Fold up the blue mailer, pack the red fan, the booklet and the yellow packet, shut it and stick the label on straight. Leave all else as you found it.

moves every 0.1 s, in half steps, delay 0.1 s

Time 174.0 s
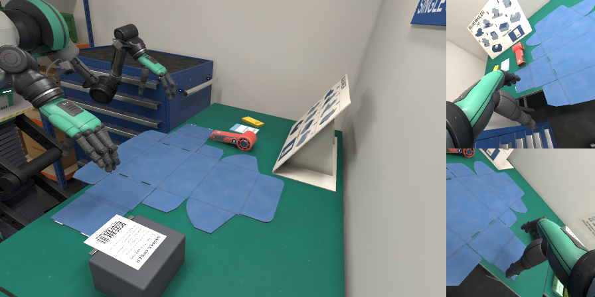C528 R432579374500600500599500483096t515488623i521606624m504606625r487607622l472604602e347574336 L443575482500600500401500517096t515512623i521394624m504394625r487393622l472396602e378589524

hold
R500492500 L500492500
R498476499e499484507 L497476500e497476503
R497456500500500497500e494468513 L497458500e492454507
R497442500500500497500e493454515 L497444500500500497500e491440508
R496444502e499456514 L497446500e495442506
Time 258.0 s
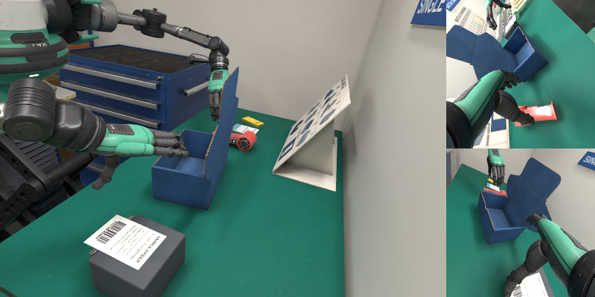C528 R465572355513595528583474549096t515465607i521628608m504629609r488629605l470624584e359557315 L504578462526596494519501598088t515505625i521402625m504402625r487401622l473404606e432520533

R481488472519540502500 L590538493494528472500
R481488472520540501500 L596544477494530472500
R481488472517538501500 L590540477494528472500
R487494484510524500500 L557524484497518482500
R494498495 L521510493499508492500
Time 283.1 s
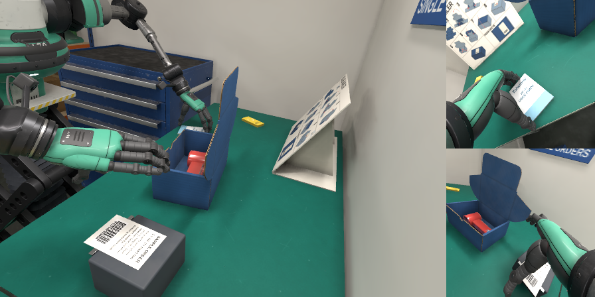C528 R460570349525589537594469511096t515465607i521628608m504629609r488629605l470624584e345556315 L479606485501600500408501538096t515515622i521391622m504391624r487390620l472392600e407514549

L490508497510500498500
L473506496
L461504494
L458504495i500503501
L458504495m500501501
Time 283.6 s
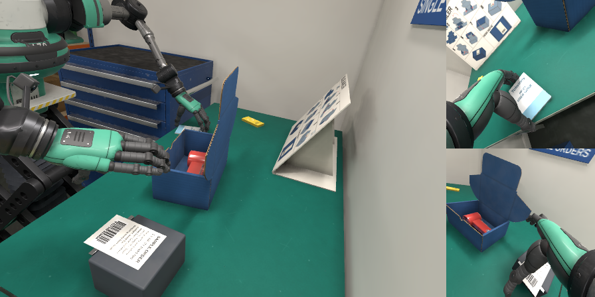C528 R460570349525589537594469511096t515465607i521628608m504629609r488629605l470624584e345556315 L474607485504600505408502538096t515516621i521389621m504389623r487389620l472392600e406513549

L458504497
L460504502
L464504507m501504501
L467504509i501500500
L467504512m501505501
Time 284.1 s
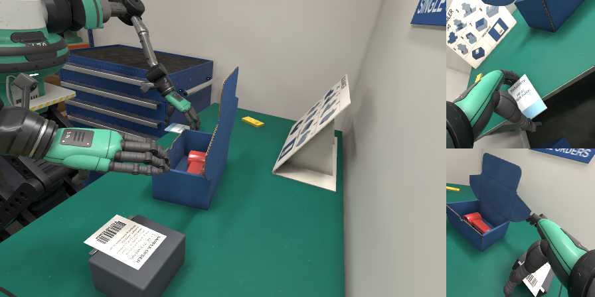C528 R460570349525589537594469511096t515465607i521628608m504629609r488629605l470624584e345556315 L465607485505600505408502538096t515516621i521391622m504387623r487389620l472392600e403508550

L474504510m500506501
hold
Li499500500
Lm500506502
hold
L496502505496500499500
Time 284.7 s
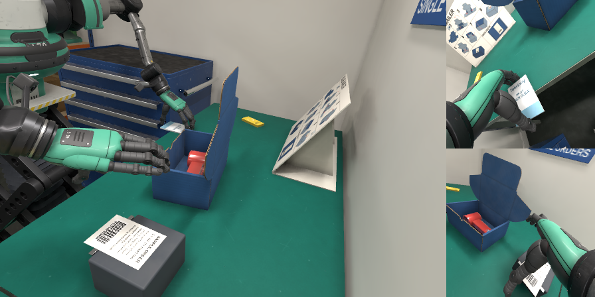C528 R460570349525589537594469511096t515465607i521628608m504629609r488629605l470624584e345556315 L461607486505600505408502538096t515516621i521391622m504389623r487389620l472392600e402507550

L493498505489500491500
L491494505484500485500m501505501
L490490502484500482500m500499500
L492492501487500487500m500496499
L496496499492500494500
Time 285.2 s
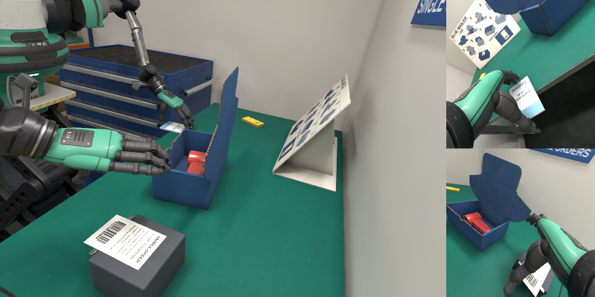C528 R460570349525589537594469511096t515465607i521628608m504629609r488629605l470624584e345556315 L461605486516599494409517537096t515516621i521391622m504394625r487389620l472392600e397504551

hold
hold
L499500502500500497500t500499500m500501500r500501500l500501501
L489504504496498486500t500494502i500504502m500505501r500505502l500506504
L481506508491496472500
